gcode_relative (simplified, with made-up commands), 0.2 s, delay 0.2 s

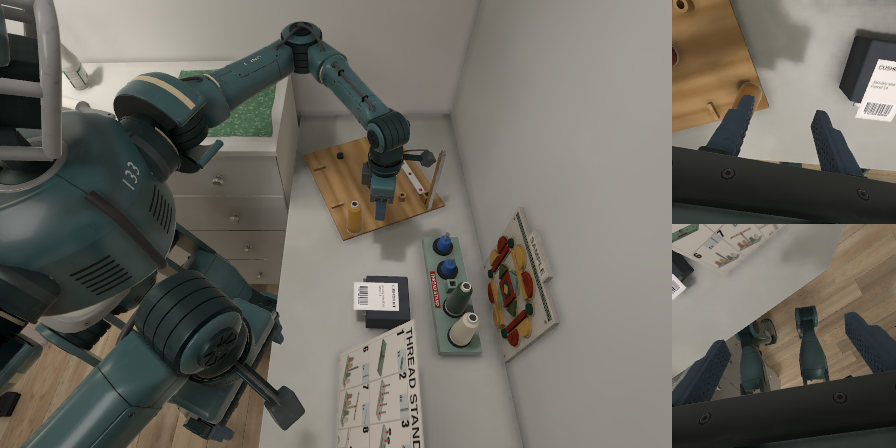R 399 -99 374, 0 0 -100, 0 -100 0, 110. L 413 360 192, 0 0 -100, 28 -96 0, 56. Base. Camera 553 -143 858, -26 51 -82, 91 41 -4

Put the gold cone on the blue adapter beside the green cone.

T2 G91 G1 X-23.7 Y10.1 Z-16.2
